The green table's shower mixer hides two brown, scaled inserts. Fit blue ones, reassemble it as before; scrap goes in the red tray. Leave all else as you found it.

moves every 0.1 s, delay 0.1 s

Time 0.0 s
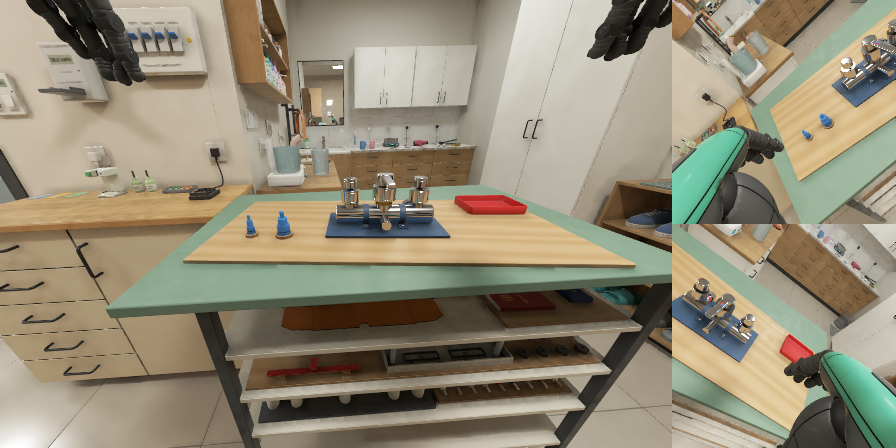C523 R567482311499600500508500600096t515488623i521606624m504606625r487607622l472604602e602495243 L441482311499600500492500400096t515512623i521394624m504394625r487393622l472396602e392497255 E505501

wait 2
Li501500500r500511501l500502501
Li502500500m501500500r500542494l502524507
Lm502500500r502564467l506554496
Li502500500r503552448l507562468
Lr502524453l504539454
Ll502512462
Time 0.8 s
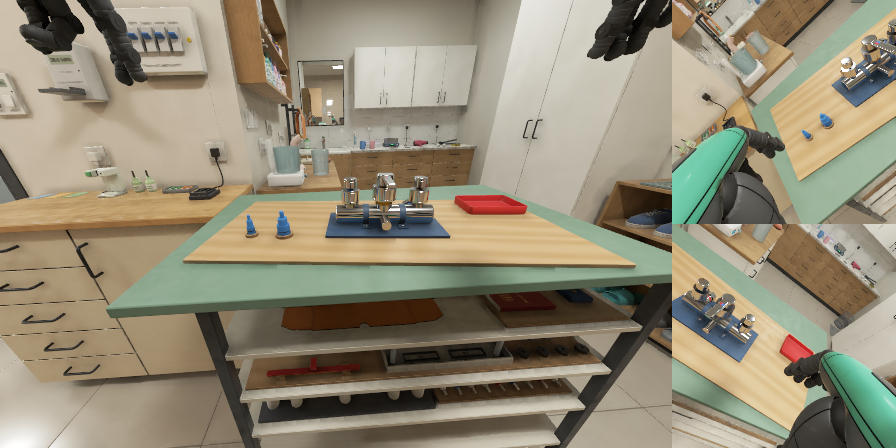C523 R567482311499600500508500600096t515488623i521606624m504606625r487607622l472604602e602495243 L441482311499600500492500400096t515512623i523395624m506394625r489457592l477449599e392497255 E505501

Lr500500493
Lr500500498
Lr500500498l500500498
Ri501500500r500489501l500498501
Ri502500500m501500500r500458494l502476507
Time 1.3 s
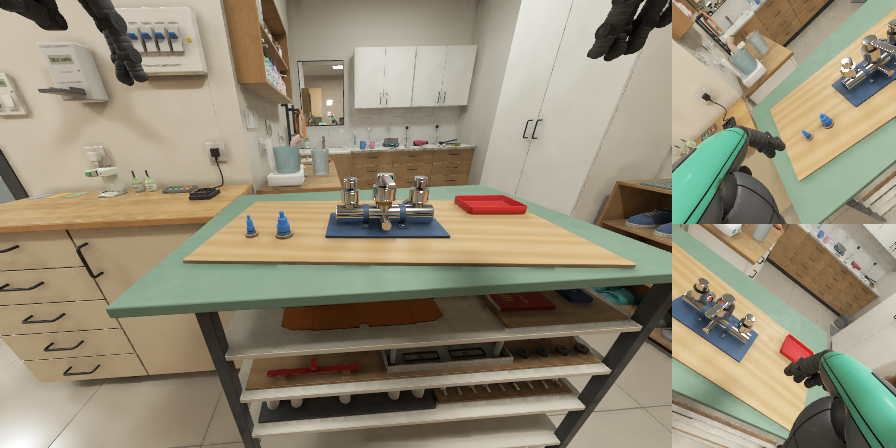C523 R567482311499600500508500600096t515488623i521606624m504606625r487606622l472604602e602495243 L441482311499600500492500400096t515512623i524395624m506394625r490460566l478461560e392497255 E505501

Rm502500500r502436467l506446496
Rm502500500r503448447l507438468
Ri501500500r502475456l504461454
Rl502488462
hold
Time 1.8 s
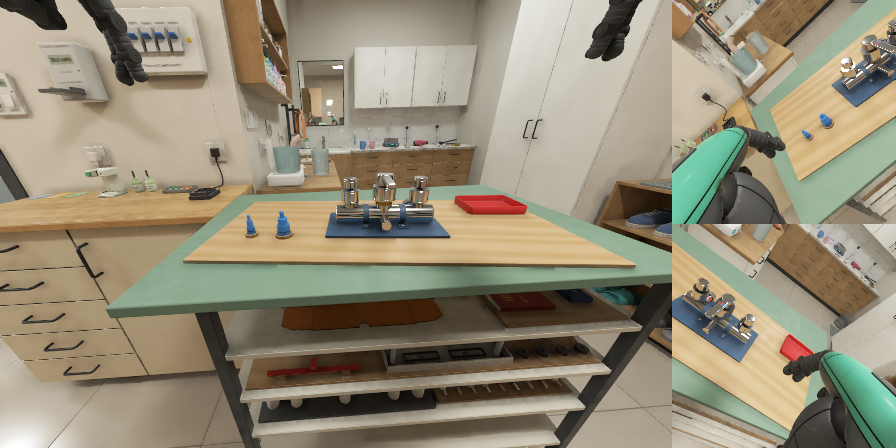C523 R567482311499600500508500600096t515488623i523605624m506606625r490539572l478538570e602495243 L441482311499600500492500400096t515512623i524395624m506394625r490460566l478461560e392497255 E505501

Rr500501495l501501494
R500497499l500500498 L500497499
R500492498e499496502 L500492497e502498505
R499485496501500500500e499490502 L500485496501500500500e502493508
R499478496e500483499 L500479496e502487506
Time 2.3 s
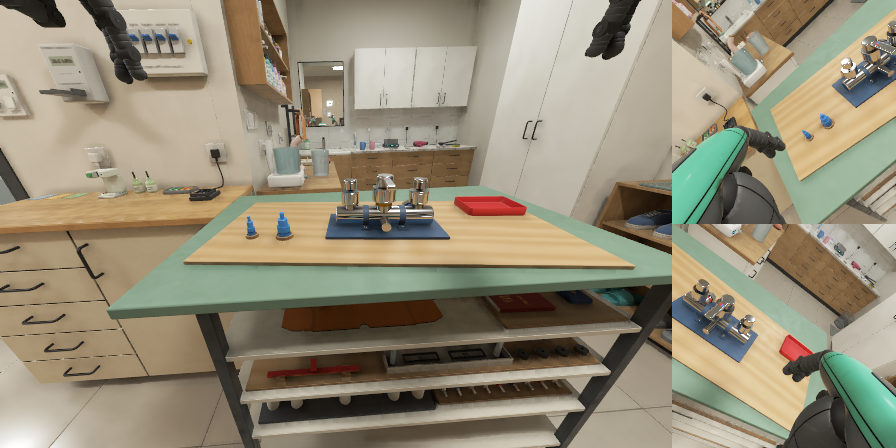C522 R568481312499600500508500600096t515488623i524605624m506606625r490540567l478539560e601496245 L441482311499600500492500400096t515512623i524395624m506394625r490460566l478461560e393498258 E505501

R500474496e498477497 L499475496501500500500e503481503
R500471497e495474498 L499471497e506478503
R500471499e495474498 L500471499e507477502
R500475501e497475496 L501475501e504477499
R500476501501500500500e498475495 L500476501e503477497
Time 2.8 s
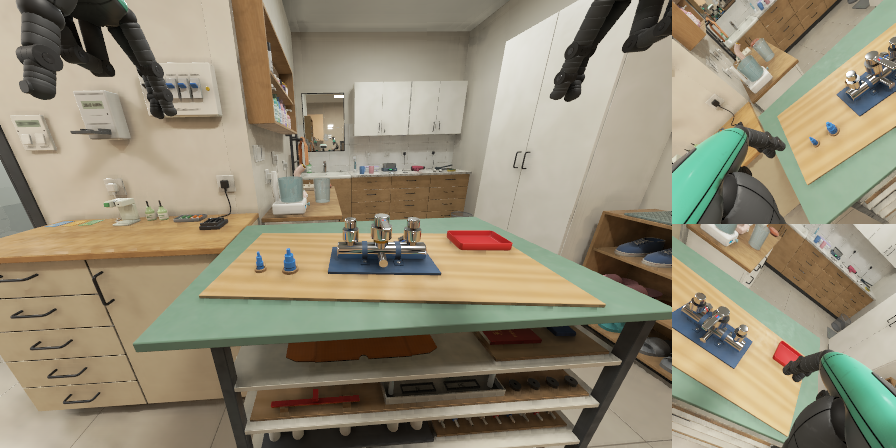C518 R568484319499600501508499600096t515488623i524605624m506606625r490540566l478539560e600501252 L442485318500600501491501400096t515512623i524395624m506394625r490460566l478461560e396505268 E505501

R500478500e499477495 L500478500e502479497
R500477499e498476495 L500478500e502479498
R500478500e498475495 L500478500e502479497
R500479500e498476495 L500479500e501479497
R499479500e497476496 L500479500e502479497
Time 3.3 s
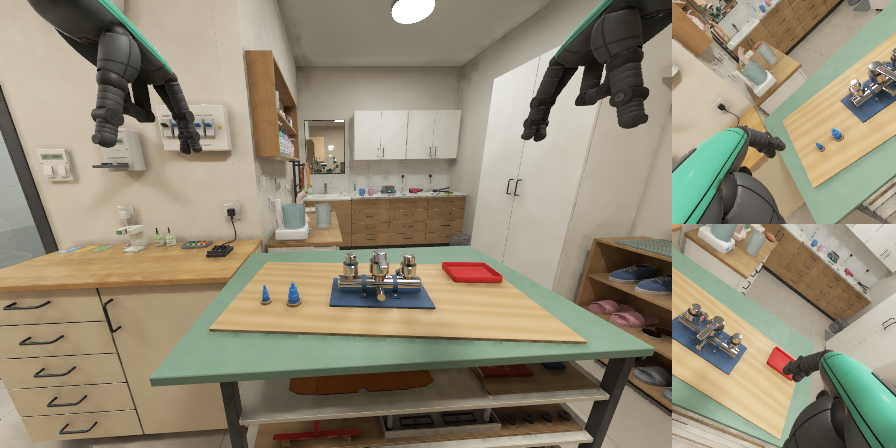C514 R569488327499600501508499600096t515488623i524605624m506606625r490540566l478539560e600505257 L443489327499600501491501400096t515512623i524395624m506394625r490460566l478461560e398510275 E505501

R500478501e496476496 L500478501e503479497
R500479501500500500500e496477497 L500479501e503480498
R501480501e497478497 L500480501e503480498
R500480501e497478497 L500480501e502480498
R500479501e497477497 L500479500e503479498
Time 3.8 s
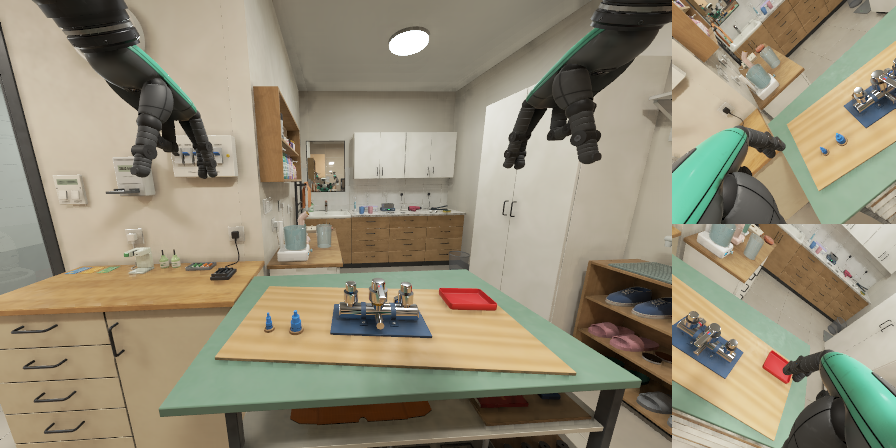C510 R570492334499600501508499600096t515488623i524605624m506606625r490540566l478539560e599507262 L443493334499600501491500400096t515512623i524395624m506394625r490460566l478461560e400513280 E505501

R500479501500500500500e497477496 L500479500e503479498
R500480501e497477497 L500480501e503480498
R500481501499500500500e496478498 L500480502e504480498
R500482502e497480498 L500482502499500500500e503481498
R500486502e500482498 L500486502e500483498
